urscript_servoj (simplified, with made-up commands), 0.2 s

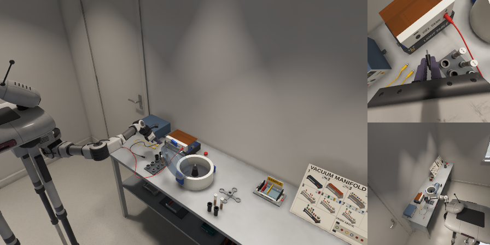R joints 74 101 -95 95 -110 60 55, 838 -303 128, 54 -27 -80, -44 -90 2, 11. Torso joints 674. Base. Camera -134 -1388 1177, 64 56 -52, 65 -76 -1
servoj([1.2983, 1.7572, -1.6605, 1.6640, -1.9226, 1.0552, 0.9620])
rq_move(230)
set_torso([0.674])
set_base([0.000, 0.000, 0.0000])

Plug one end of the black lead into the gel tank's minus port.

servoj([1.3003, 1.7036, -1.6427, 1.5528, -1.7974, 0.9475, 0.5990])
rq_move(255)
set_base([0.000, 0.000, -0.0001])
